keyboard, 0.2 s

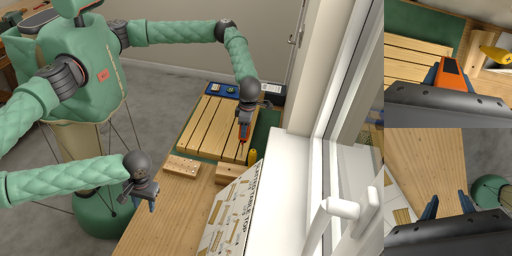R -165 877 635, 0 100 0, -95 0 31, 48. L 218 818 963, 2 100 0, -31 0 -95, 42. Base. Camera 1009, 0 64 77, 100 0 0

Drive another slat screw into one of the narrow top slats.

L> f1 x10
